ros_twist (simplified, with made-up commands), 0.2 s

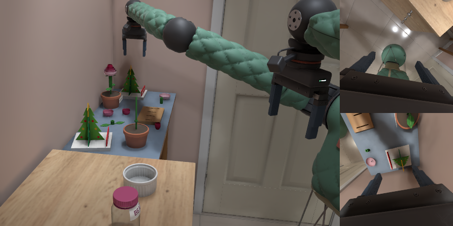R 564 -963 225, 0 1 -100, 90 -44 0, 84. L 480 53 301, 0 0 -100, 0 -100 0, 110. Base. Camera 948 536 568, -34 -86 -39, -94 35 5

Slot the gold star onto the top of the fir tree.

finished: true
